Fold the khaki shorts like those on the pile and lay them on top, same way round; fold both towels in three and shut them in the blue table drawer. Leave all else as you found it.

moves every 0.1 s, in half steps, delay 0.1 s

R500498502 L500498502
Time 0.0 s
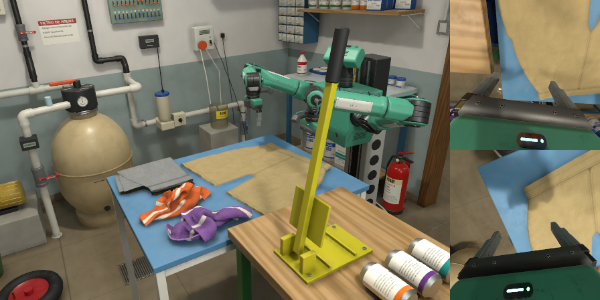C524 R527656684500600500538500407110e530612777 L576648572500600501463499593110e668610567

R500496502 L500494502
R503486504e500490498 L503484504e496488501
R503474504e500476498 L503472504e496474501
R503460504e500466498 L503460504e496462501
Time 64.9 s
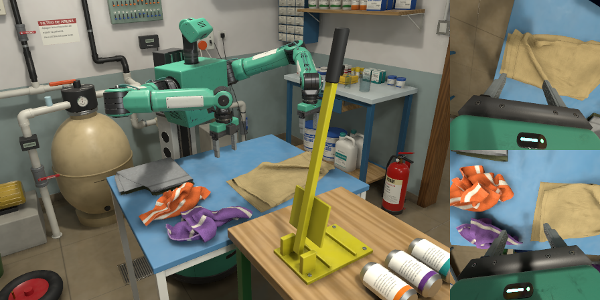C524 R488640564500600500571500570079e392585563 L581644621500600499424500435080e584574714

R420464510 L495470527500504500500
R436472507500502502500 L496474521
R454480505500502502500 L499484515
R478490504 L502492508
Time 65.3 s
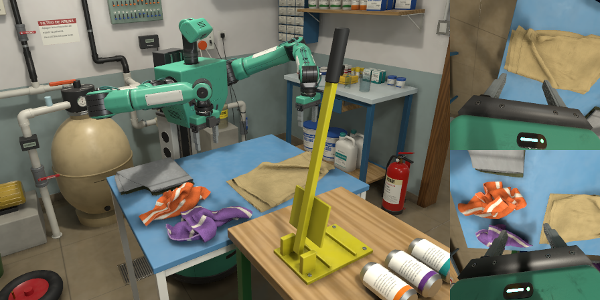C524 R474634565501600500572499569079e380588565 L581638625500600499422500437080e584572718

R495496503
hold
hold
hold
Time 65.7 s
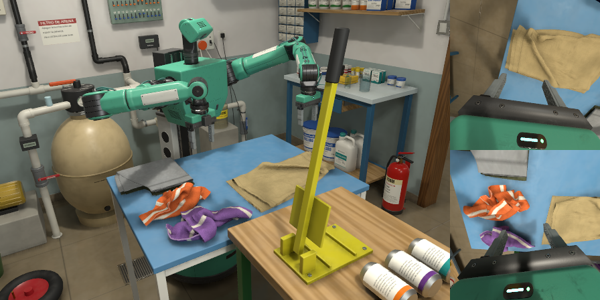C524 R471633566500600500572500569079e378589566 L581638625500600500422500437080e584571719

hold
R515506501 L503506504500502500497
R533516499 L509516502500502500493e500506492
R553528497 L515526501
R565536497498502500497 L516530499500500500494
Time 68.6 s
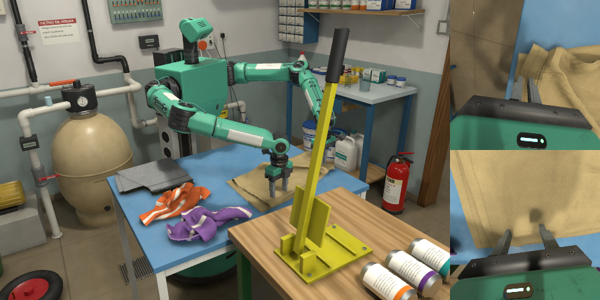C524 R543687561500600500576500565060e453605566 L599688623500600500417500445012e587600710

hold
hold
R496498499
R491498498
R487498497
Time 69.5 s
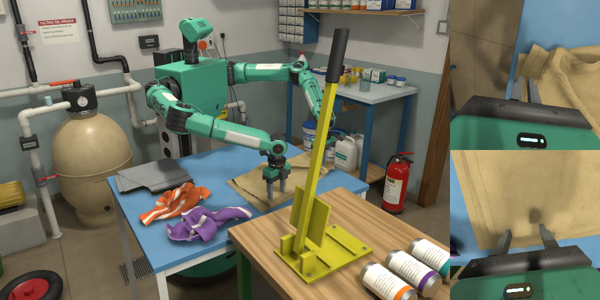C524 R540688559500600500576500565060e450605565 L599688623500600500417500445012e587600710

R484498493
R483498495
R485498495
R487498497
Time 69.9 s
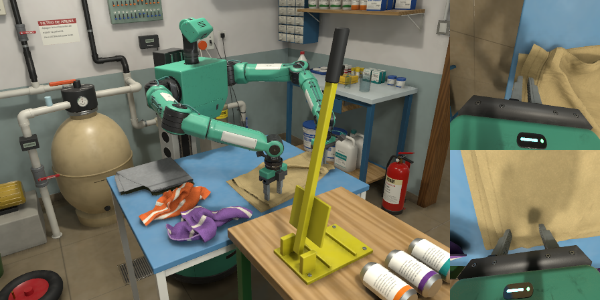C524 R537688558500600500576500565060e447605564 L599688623500600500417500445012e587600710

R491498498
R494498499
hold
hold
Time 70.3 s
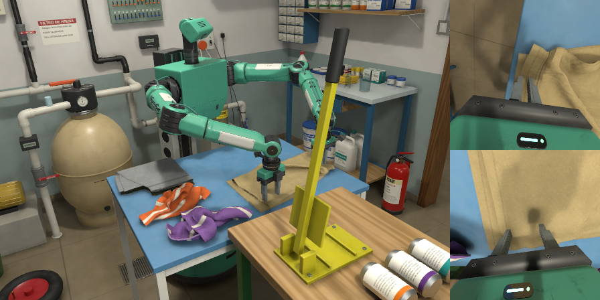C524 R535688557500600500576500565060e445605563 L599688623500600500417500445012e587600710

hold
R500502502
R500504502
hold
hold
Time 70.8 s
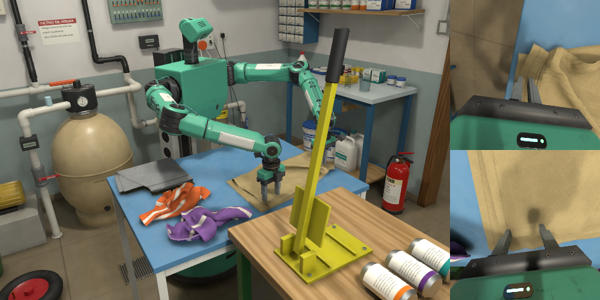C524 R535689557500600500576500565060e446605563 L599688623500600500417500445012e587600710

R498502502
R498504502
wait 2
R496502501
R492502500
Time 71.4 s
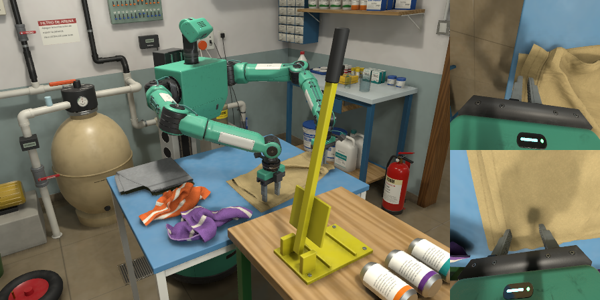C524 R535689557500600500576500565060e446605563 L599688623500600500417500445012e587600710

R489502496
R485502495
R482502493
R482502491
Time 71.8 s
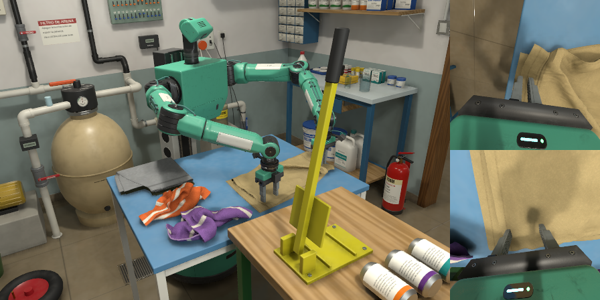C524 R533689556500600500576500565060e444605563 L599688623500600499417500445012e587600710

R482502491
R482502493
R482502493
R484502493
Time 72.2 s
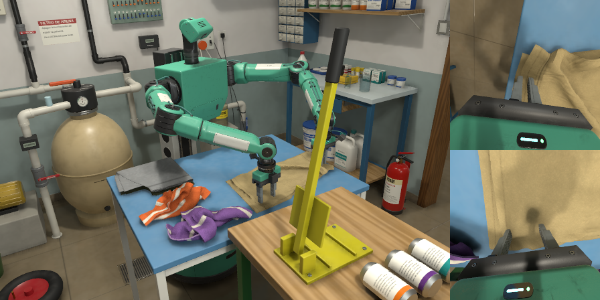C524 R531689555501600500576499565060e441605562 L599688623500600499417500445012e587600710

R486502493
R489502494
hold
hold
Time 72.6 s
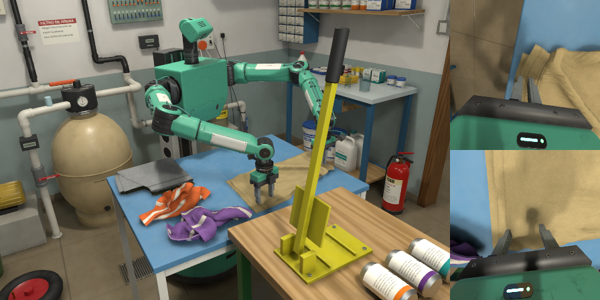C524 R529689553500600500576499565060e439605561 L599688623500600499417500445012e587600710

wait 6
R489502496
R484500493
R482500491
R482500491
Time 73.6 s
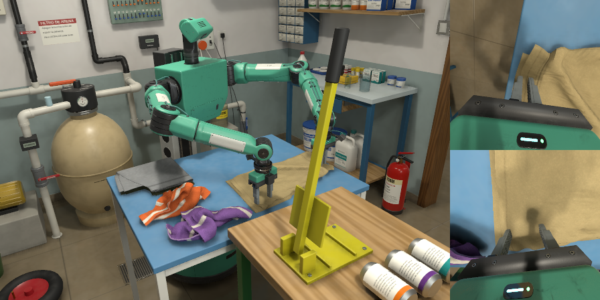C524 R527689552500600500576499565060e437605561 L599688623500600500417500445012e587600710

hold
hold
hold
R498482500 L498480502500500500503
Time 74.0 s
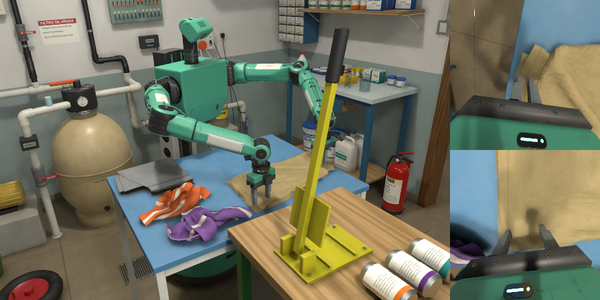C524 R525689552500600500576499565060e436604561 L599688623500600500417500445012e587600710

R498464500 L496456503500500500513
R503446504500504500500e507472503 L486436501496500499500e500462512
R510442510500508500504 L468432502493502497509
R524456520500510500500 L444446503493504495500
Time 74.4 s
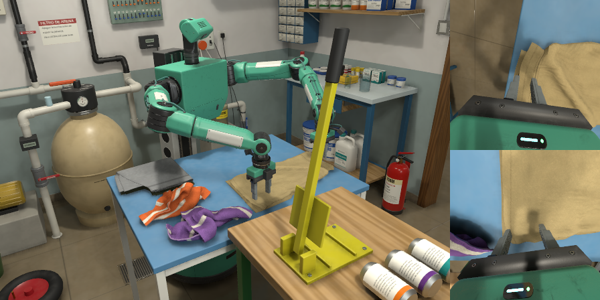C524 R526681552500600500577500563063e435601561 L597679623501600498417499445033e588595712

R536474525500508500500 L421468502495506495506
R542486526500508500500 L410484498495504495500
R542490526498508500505 L407488496493504497507e492478491
R541494528498508500500 L407488496493504497500e489478484
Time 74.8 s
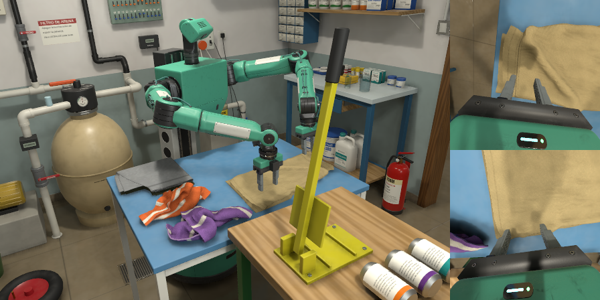C524 R533676556500600500581500558069e441598562 L581673623505600493415501448046e588588715

R541492530500508500500 L407490496493504497507e487484478
R541496530500508500500 L409496492493506497500e484488471
R542498528500508498500 L410500488493506497507e480490463
R542502528500510498500 L411506483493506497500e477496456
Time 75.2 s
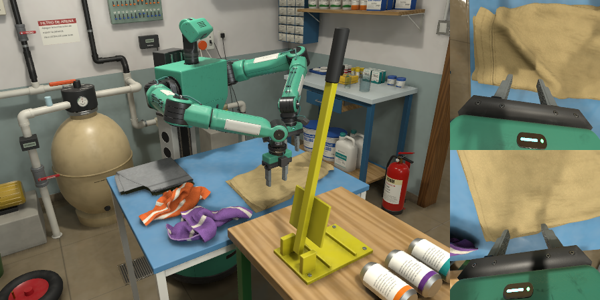C524 R543675563500600500585500553069e452598566 L559672621507599488413500451061e584582709

R542504528500510500500 L409512482493506497506e476502454
R541510530500510500500 L410520480493506497500e473508448
R541512528500510500500 L416524478493506497503e471512447
R531512522500508500500 L437520482496506499500e475512456
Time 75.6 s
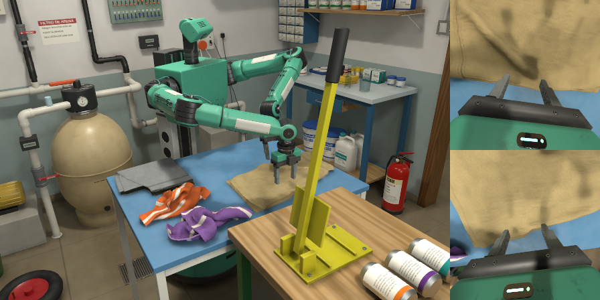C524 R553677569500600500589500546069e461600571 L540676616509598483411500455070e578582699

R520508516500506498500 L456514486496504499500
R510502508 L478508494
R501500504
hold
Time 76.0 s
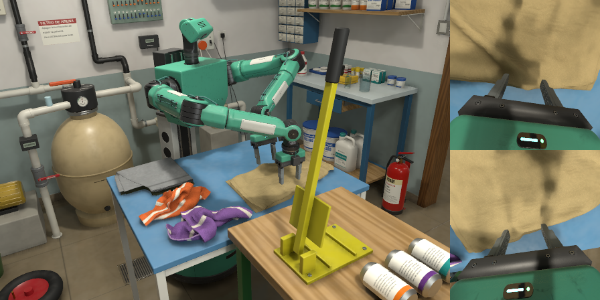C524 R556679571500600500590500543069e464601572 L535678614509598481410500456070e575583695

R498498502 L500498502
R498500502 L498500502
R500512502 L498512502
R500524502 L498526502
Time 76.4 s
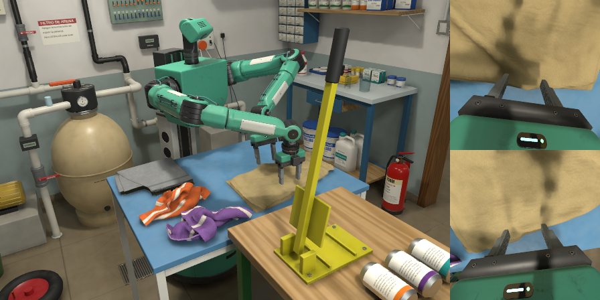C524 R556679571500600500590500544069e464601572 L535679614509598481410500456070e575583695

R501532504 L500532502
R501530504 L501532504
R501522504 L499526504
R499516504 L499518504
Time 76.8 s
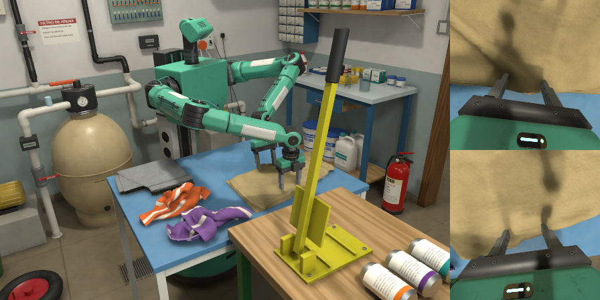C524 R556686571500600500590500544069e465604572 L535686615509598481410500456070e576587693

R499514504 L499514504
R498514502 L498514502
R500508502 L498510502
hold
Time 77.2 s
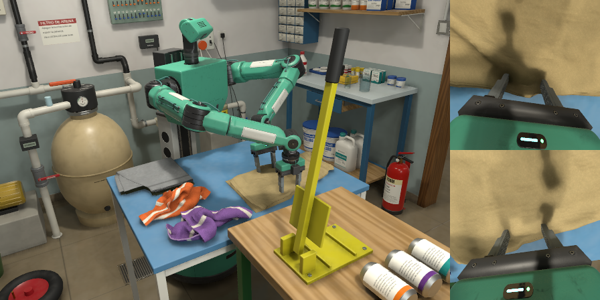C524 R556689571500600500590500544069e466607573 L535689615509598481410500456069e576590693

hold
R498504502
R498504502500500500496 L500504502500500500495
hold
hold
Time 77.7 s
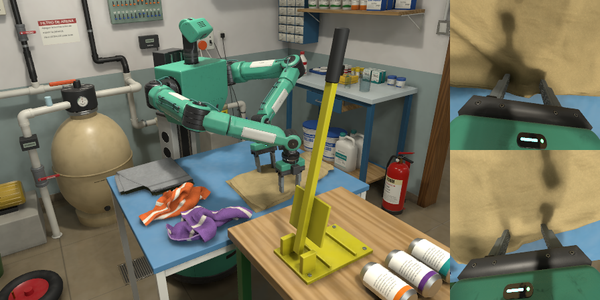C524 R556689572500600500590500544066e466607573 L535689615509598481410500457065e576590693

hold
R498504502500500500490 L498504502500500500492
R498504502500500500490
R498504502500500502503
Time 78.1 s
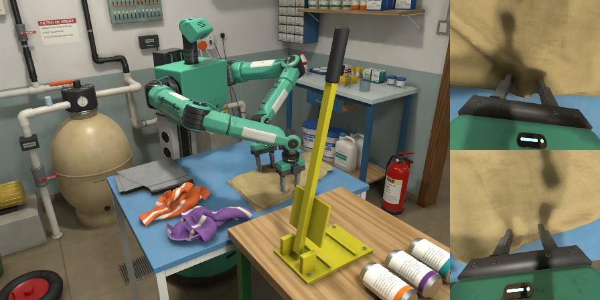C524 R556689572501600500590500544056e466607573 L535689615509598481410500457057e576590693

hold
hold
R498504500
R498504500500502500490 L500504502502500500493
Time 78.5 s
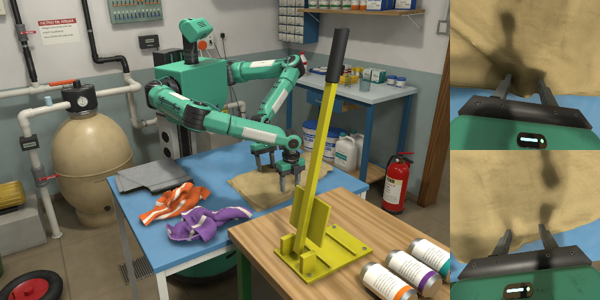C524 R556689572500600500590500544059e466607573 L535689615509598481410500457057e576590693

R498504500500502500490
R498504500500500500503
hold
R498504500500500500490 L498504502500500500492
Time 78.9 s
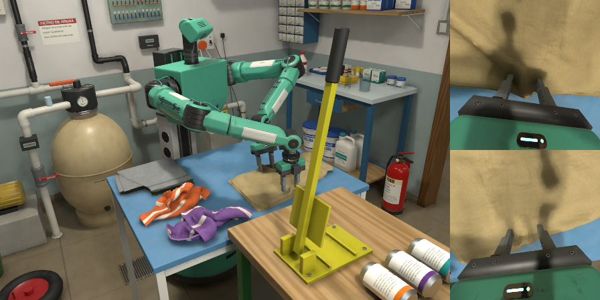C524 R556689572500600500590500543052e466607573 L535689615509598481410500456051e576590693

R498504500500500500490
hold
R498504500500500500503
R498504500500500500494 L500504502500500500493
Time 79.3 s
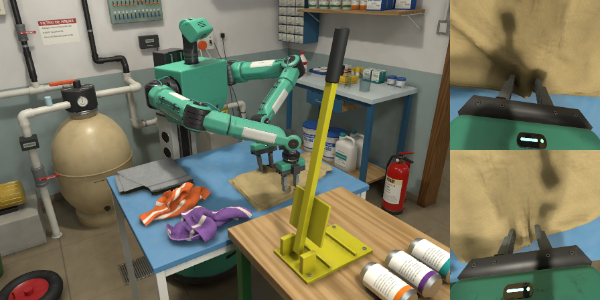C524 R556689572500600500590500544045e466607573 L535689615509598481410500456043e576590693

R498504500500500500490
hold
hold
R496504503500500500493 L498504502500500500492
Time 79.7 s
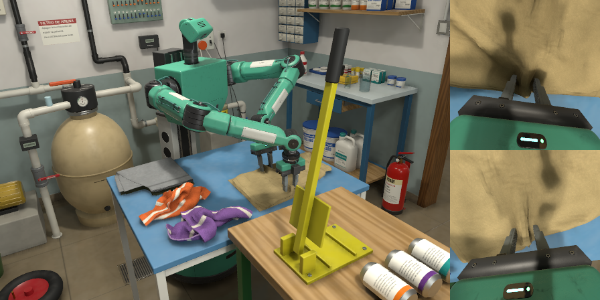C524 R556689572500600500590500544036e466607573 L535689615509598481410500456037e576590693

hold
R498504500
hold
R498504502500502502493 L500504502500500500493
Le497500496
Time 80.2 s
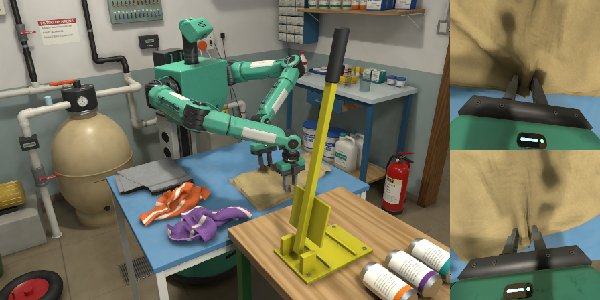C524 R556689572501600500590499544029e466607573 L535689615509598481410500456029e576590693

hold
hold
hold
R498504500500500500492 L498504502500500502490
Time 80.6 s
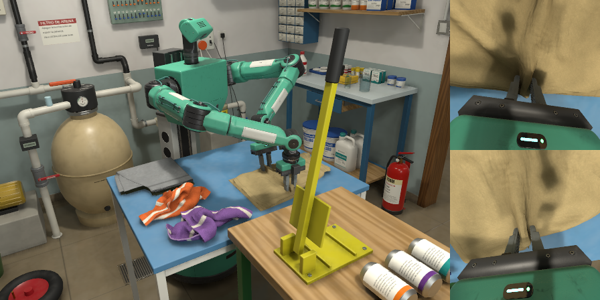C524 R556689572500600500590500543023e466607573 L535689615510598481410500456023e575589692

L498504502500500502490
hold
hold
R496506501498500500493 L498504500500500500494
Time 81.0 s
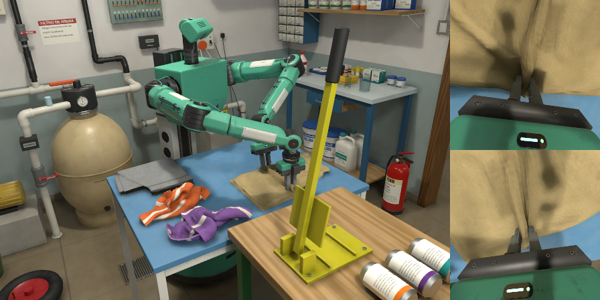C524 R556689572500600500590500543016e466607573 L535688615509598481410500456015e576589693

hold
L498506502
hold
R496506501500500502494 L498506502500502500494
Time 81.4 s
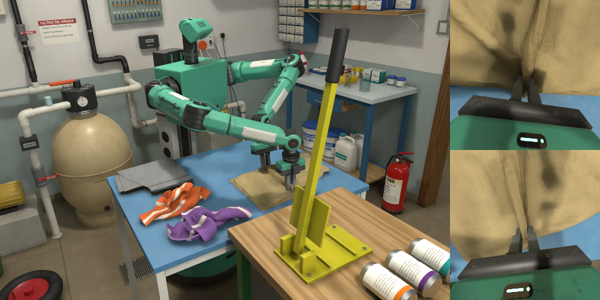C524 R556689572501600499590500543012e466607573 L535688615509598481410500456011e575589693

hold
R498506500
hold
R496506501500500500495
hold
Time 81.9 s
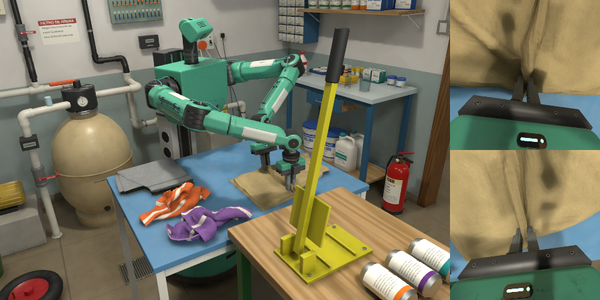C524 R556689572500600500590500543011e466607573 L535688615509598481410500457008e575589693

hold
R498506500
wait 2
R498494500 L498494502
R498482500 L498482502
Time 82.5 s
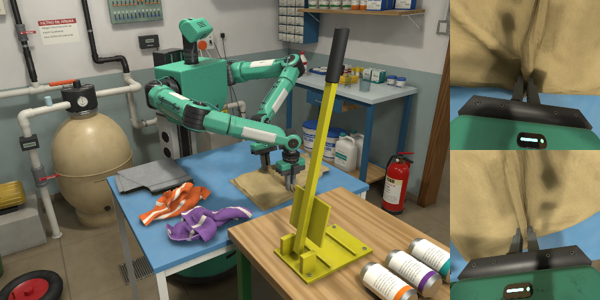C524 R556689572501600500590500543011e466607573 L535688615509598481410500457008e575589693

R498466500 L498466500
R496452503 L498452502500500500500
R496446503 L499446504
R498446502 L498448502e498470509
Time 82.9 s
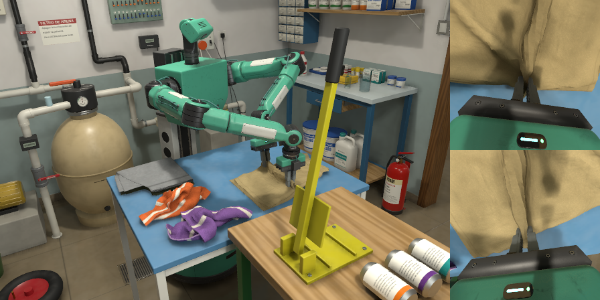C524 R556683571500600500590500543010e465603572 L535682615509598481410500457008e576586694

R500448502 L500450500
R500448502 L498450502
R498448502 L498450502
R498448502e501474504 L498448502
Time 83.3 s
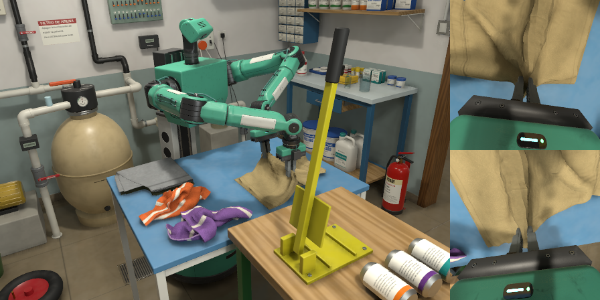C524 R556670571500600500590500543010e463597572 L535670615509598481410500457008e576578698

R498448502e503474505 L500448502
R498450502e503478505 L498450502
R500460502 L498462502
R500470500 L498472502
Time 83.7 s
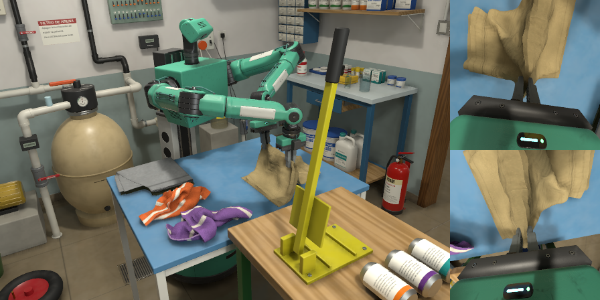C524 R556661572500600500590500543010e463592572 L535661615509598481410500457008e576574700

hold
R498494502 L500494502
hold
hold
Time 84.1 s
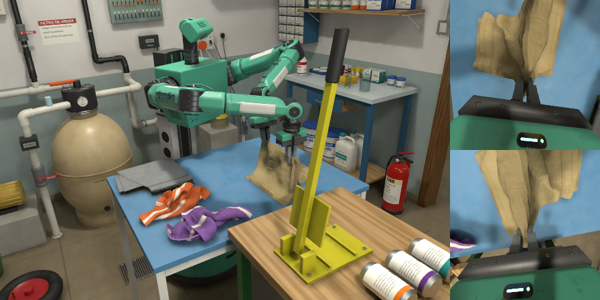C524 R556658571500600500590500543010e463590573 L535658615509598481410500457008e575572700

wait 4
R498494502 L498494502
R498482502e507490503 L498482502e499486496
R498466502e507472503 L498466502e499468496
R498452502e507460503 L498452502e500458498
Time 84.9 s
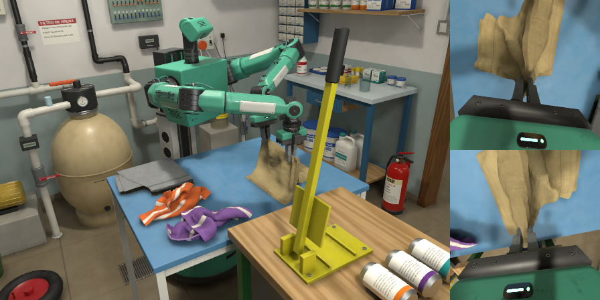C524 R556655571500600500590500543010e462589573 L535655615509598481410500457008e575571701

R498444502e507456503 L498446502e500458500
R498446502e507458503 L498446502e500458500
R498450502e507460503 L498452502e500460500
R498458502e507466503 L498458502e502464498
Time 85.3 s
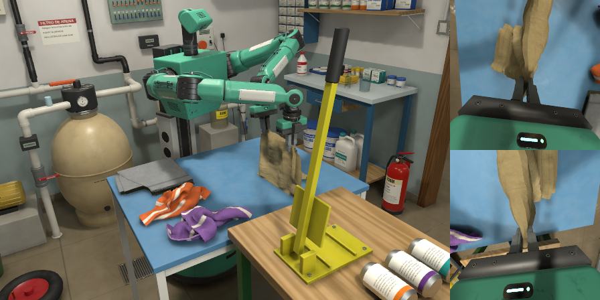C524 R556643571500600500590500543010e462577573 L535643615509598481410500457008e575558701

R498456502e507464503 L498458502e502464498
R498456502e507462503 L498456502e502464498
R498458502e507462503 L499458504e502464498
R498468502e509468502 L499468504e501466496
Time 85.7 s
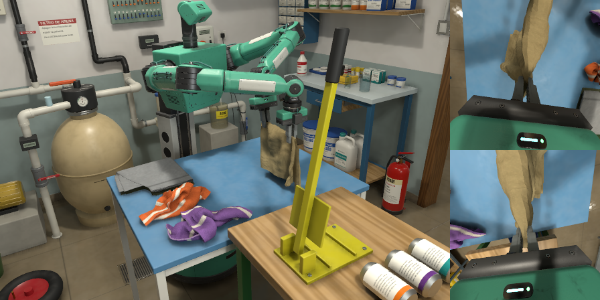C524 R556634571500600500590500543010e462568572 L535634615509598481410500457008e575549701

Re509486502
hold
L500498500
R500494502
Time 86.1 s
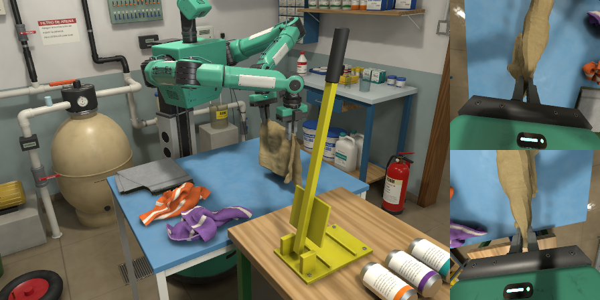C524 R556633571500600500590500543010e462565572 L535633615509598481410500457008e575547700

hold
hold
hold
hold
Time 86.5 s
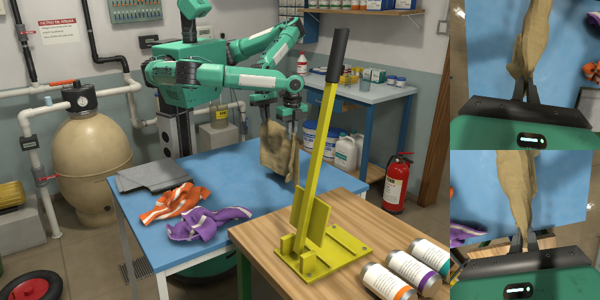C524 R556633572500600500590500543010e462565572 L535633615509598481410500457008e575547700

hold
hold
hold
hold
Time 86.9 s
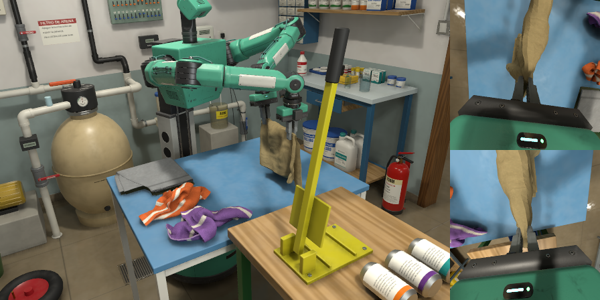C524 R556633571500600500590500543010e462565572 L535633615509598481410500457008e575547700

hold
R498496502
hold
hold
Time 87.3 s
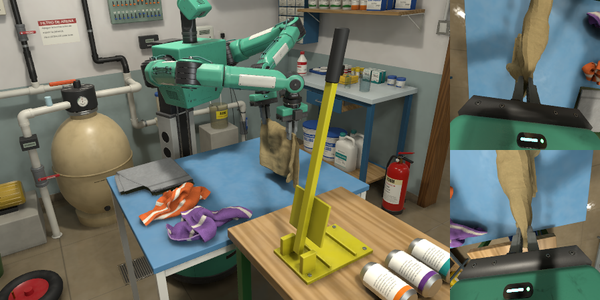C524 R556633571500600500590500543010e462565572 L535633615509598481410500457008e575547700

hold
hold
hold
hold
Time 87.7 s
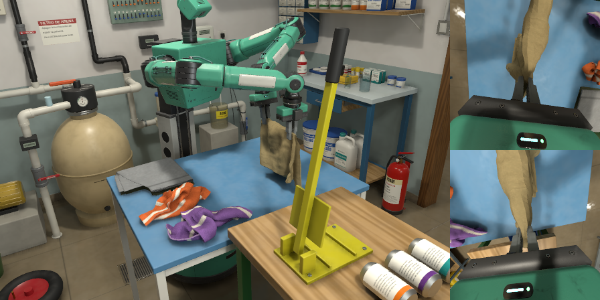C524 R556633571500600500590500543010e462565572 L535633615509598481410500457008e575547700

hold
hold
hold
hold
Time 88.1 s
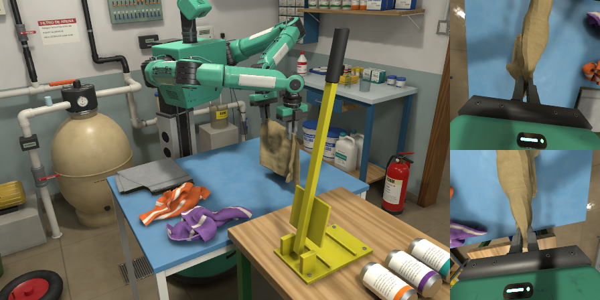C524 R556633571500600500590500543010e462565572 L535633615509598481410500457008e575547700

hold
hold
hold
hold
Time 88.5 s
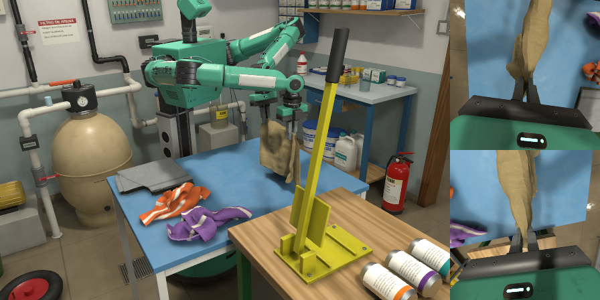C524 R556633571500600500590500543010e462565572 L535633615509598481410500457008e575547700

hold
R498480502 L499482504
R498462502 L497464507
R498444502 L497444507500498500500
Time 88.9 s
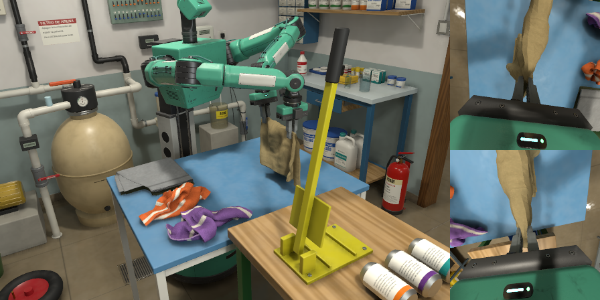C524 R556629571500600500590500543010e462564573 L535629615509598481410500457008e575545701

R498436500502502500500 L499436506500500500500
R500440498502508498500 L505442505500508498500
R497456495502516498500 L513456505502516498500e501486516
R492464491501522496500 L521464504503522495500
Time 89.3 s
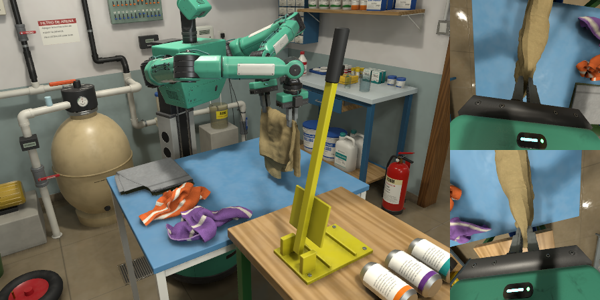C524 R556619571501600501592499540010e461560573 L535619616509598481408501460008e575542704

R487468488501524496500 L529468502503524495500
R485470487501526496500 L533470503501526496500
R485474487499526496500 L538474505501526496500
R485478489499526496500e485486497 L535480501501524496500
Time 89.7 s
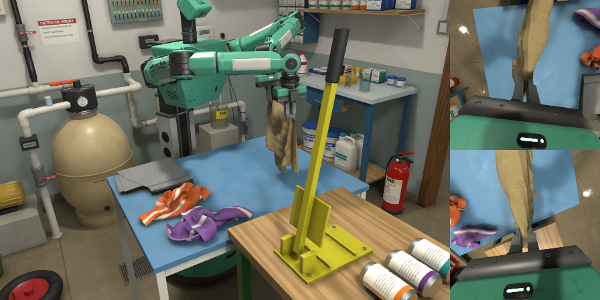C524 R554613568504600501597496522010e458557572 L542613615508598480403504478008e577540708

R488482490501526494500 L533482499501524494500
R488484490501524494500 L530484498500524492500
R488484492499524494500 L532486496500524492500
R488486492498524492500 L534486495500524492500
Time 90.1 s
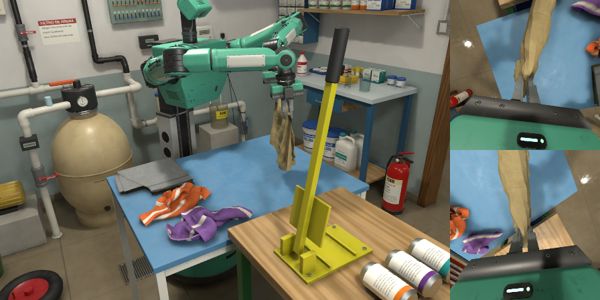C524 R551609565509600500600491501010e452554570 L550609614509597479400509498008e579542712

R491488494498524492500 L534488495500524492500
R491490494499526494500 L533490493500524492500
R491490494499526494500 L533492493500524492500
R491492496498524492500 L533492491498524492500e504508501
